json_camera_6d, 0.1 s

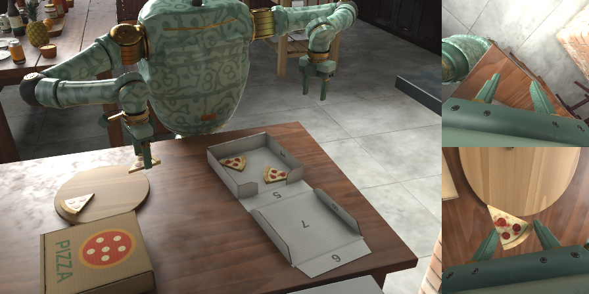R -220 30 1125, 3 84 54, -49 -46 74, 70. L 315 -180 1346, 4 84 54, 70 37 -62, 60. Base. Camera 718, -3 -85 -53
{"right": {"position": [-0.220, 0.030, 1.125], "rotation": [-0.872, 0.284, -0.400, -0.489, -0.458, 0.742], "gripper": 0.070}, "left": {"position": [0.315, -0.180, 1.346], "rotation": [0.718, -0.397, 0.572, 0.695, 0.365, -0.619], "gripper": 0.060}, "base": [0.000, 0.000, 0.000]}

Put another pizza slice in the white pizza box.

{"right": {"position": [-0.188, 0.036, 1.113], "rotation": [-0.845, 0.310, -0.436, -0.534, -0.433, 0.726], "gripper": 0.069}, "left": {"position": [0.315, -0.180, 1.347], "rotation": [0.718, -0.396, 0.573, 0.695, 0.365, -0.619], "gripper": 0.060}, "base": [0.000, 0.000, 0.000]}
